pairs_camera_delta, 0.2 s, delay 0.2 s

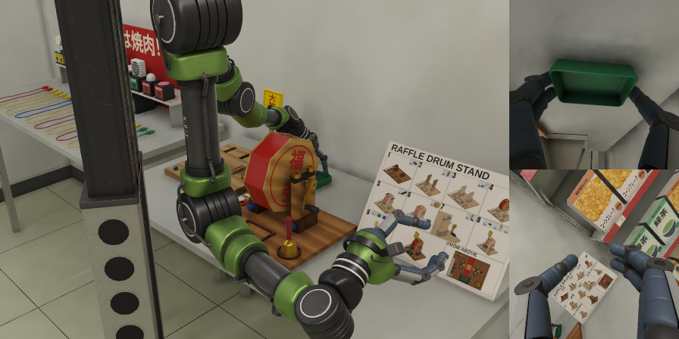R 291 122 956, 92 -15 36, 27 92 -30, 42, tips 0 -30 145, 12 29 147, -12 29 147. L 211 24 1991, 26 95 17, 74 -31 60, 95, tips 0 54 145, 12 -58 147, -12 -57 147. Base. Camera 905, -3 -90 -43

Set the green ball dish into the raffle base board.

R: position x=+0 y=+0 z=+0 rotation rx=+0.1 ry=+0.0 rz=+0.0 grip=-1 thumb thumb_x=+0 thumb_y=+0 thumb_z=+0 index index_x=+0 index_y=+0 index_z=+0 middle middle_x=+0 middle_y=+1 middle_z=+0 | L: position x=+9 y=-41 z=-36 rotation rx=+2.2 ry=+4.9 rz=+3.8 grip=-15 thumb thumb_x=+0 thumb_y=-17 thumb_z=+0 index index_x=+0 index_y=+15 index_z=+1 middle middle_x=+0 middle_y=+15 middle_z=+1 | base forward=+0 left=+0 turn_left=+0.0
